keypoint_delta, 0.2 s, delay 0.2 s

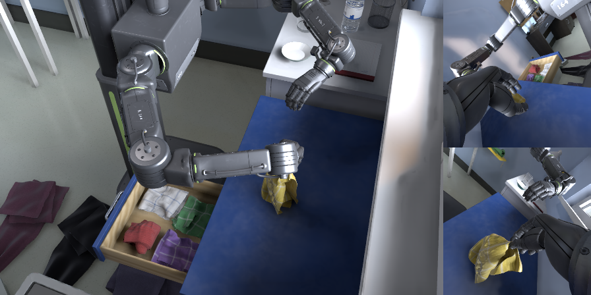R 137 931 714, 3 99 10, 34 -10 94, 0, tips 13 37 105, 18 47 106, 3 42 107, -11 38 102, -23 40 92. L 191 922 935, -27 94 -21, 75 34 56, 30, tips 13 -18 104, 18 -60 105, 3 -60 105, -10 -61 102, -23 -62 92. Base. Camera 1217, -2 77 64, 100 3 0

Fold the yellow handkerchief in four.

R500443500502499508505498506t502525489i499487495m501491495r500500500l501500500 L507490526496492457503474446t500501500i500499500m500498500r500498500l500500500 B500500500
